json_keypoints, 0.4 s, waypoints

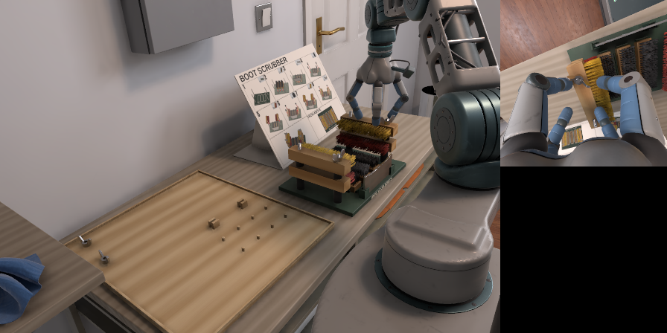R 372 -525 151, 0 0 -100, 91 40 0, 64, tips 0 -39 157, 44 0 157, 0 43 158, -43 0 157. Base. Camera -45 499 584, 58 -67 -47, -78 -62 -8
{"arm": {"points": [372.4, -525.2, 270.6, 334.0, -542.1, 150.7, 410.5, -508.4, 150.5], "thumb": [0.0, -39.2, 156.5], "index": [43.9, 0.0, 157.1], "middle": [0.0, 43.3, 157.7], "ring": [-43.4, 0.0, 157.0]}, "base": [0.0, 0.0, 0.000]}

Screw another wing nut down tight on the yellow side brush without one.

{"arm": {"points": [361.6, -509.8, 270.5, 320.7, -527.9, 150.5, 402.2, -492.0, 150.4], "thumb": [0.0, -44.9, 157.9], "index": [43.5, 0.0, 156.4], "middle": [0.0, 43.8, 157.6], "ring": [-43.3, 0.0, 156.8]}, "base": [0.0, 0.0, -0.001]}
